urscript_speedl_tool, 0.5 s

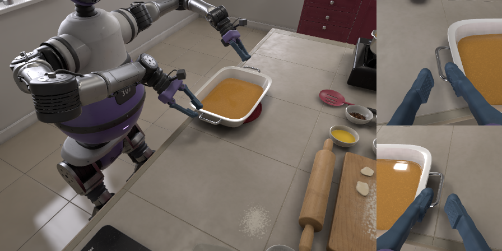R 22 574 755, 77 61 -21, -48 33 -82, 19. L 240 574 1121, 55 61 -57, -48 -32 -81, 19. Camera 675, 0 65 76, 100 0 0

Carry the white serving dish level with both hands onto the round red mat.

speedl(in_tool([0.017, -0.017, -0.111, 0.00, 0.00, 0.00]), a=5) # right
rq_move(207) # right
speedl(in_tool([0.015, 0.016, -0.111, 0.00, 0.00, 0.00]), a=5) # left
rq_move(207) # left
